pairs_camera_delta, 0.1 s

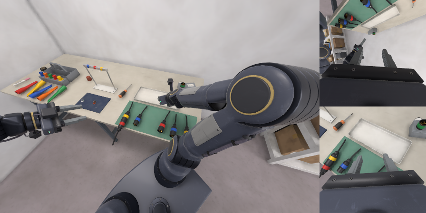R 27 -53 685, -26 -8 96, 94 -25 24, 57. L -347 27 468, 66 -18 73, -54 -79 30, 52. Camera 1531, 0 -61 -79

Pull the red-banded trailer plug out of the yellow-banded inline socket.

R: position x=-45 y=+15 z=+26 rotation rx=-2.6 ry=+2.0 rz=+4.1 | L: position x=+8 y=-9 z=+3 rotation rx=+1.4 ry=+0.2 rz=-1.4
